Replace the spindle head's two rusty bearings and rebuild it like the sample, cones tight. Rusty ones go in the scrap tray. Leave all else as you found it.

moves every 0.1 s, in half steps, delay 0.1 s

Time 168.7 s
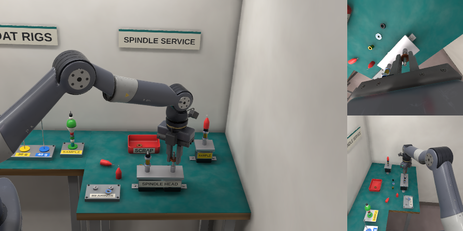C528 R512702548500600500586500449020e441613513

R499484497498610499500
R499484497500610500500
R498484499500612500500
R498484499500612500500
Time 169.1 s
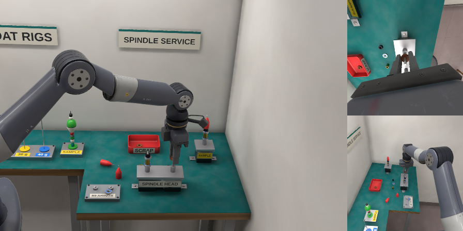C528 R512701548500600500521500402020e441612513

R498484499499612497500
R498484499499610497500
R498484499500610500500
R498484499500610500500
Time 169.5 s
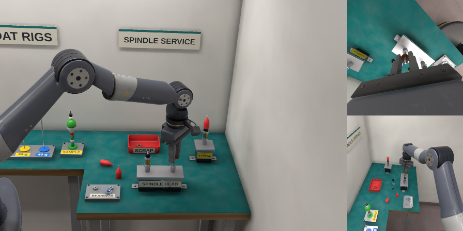C528 R512700548500600500441500419020e440612513

R500486500500610500500
R500486500501610498500
R500484500501612498500
R500484500500610500500
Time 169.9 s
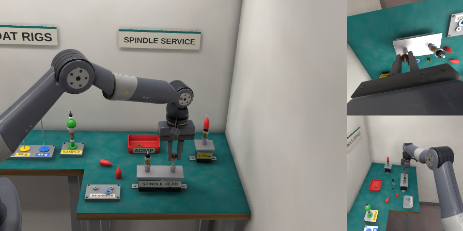C528 R511699548500600500401500490020e440612512

R500484500500602500500
R500486500501564498500
hold
hold
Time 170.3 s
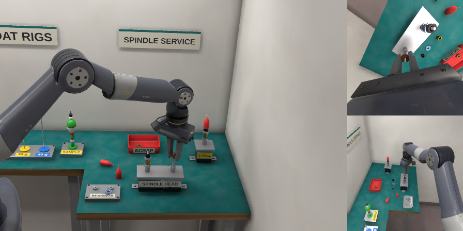C528 R511698548500600500416500555020e440611512

R501488498500500500500
hold
hold
R503488499501454498500
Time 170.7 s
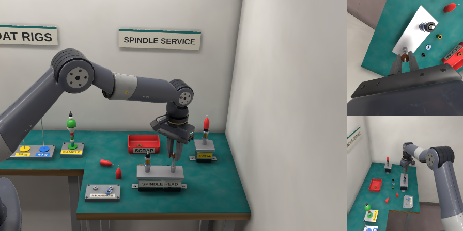C528 R511698548499600500417499556020e440611512

R503486499501406498500
R502484501501390498500
R500484500501386498500
R500484500503386499500
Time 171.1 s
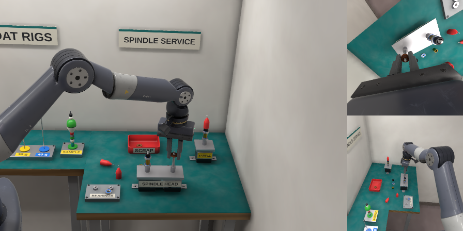C528 R511697548500600500400500506020e440611512

R500484500503388499500
R500484500502388501500
R500486500500386500500
R498496496500388500500
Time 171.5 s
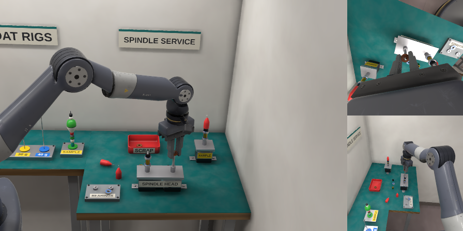C528 R512695548500600500429500430020e440611512

R498498496500390500500
R498496496500390500500
R497496498500396500500
R498494499499436502500
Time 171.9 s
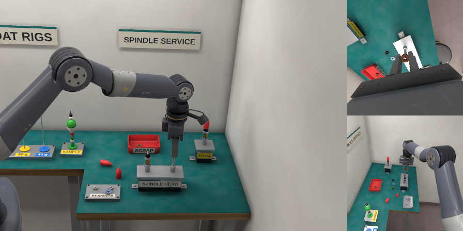C528 R512694548501600500515500401020e439610512

R498488499
R498480499
R496472502
R487470525502502501500
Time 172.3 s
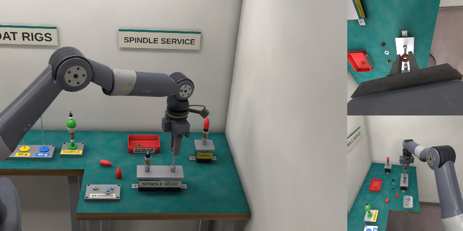C528 R512692548500600500533500405020e439610512

R476474551502506501500
R468488572500508500500
R462504585500508500500
R460510593500506500500
